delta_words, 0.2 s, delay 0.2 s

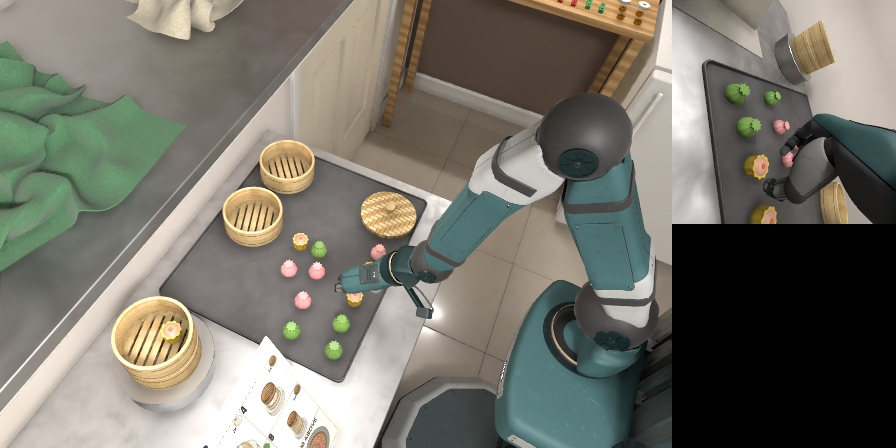R 105 946 524, 1 93 37, -100 3 -7, 25, tips 15 19 124, 15 75 125, 6 43 74. Base. Camera 1016, 5 81 59, 100 -7 0

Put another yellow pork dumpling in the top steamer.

R down 37 tipaway 0 open 1t500500500i500500500m500500499 B500500500
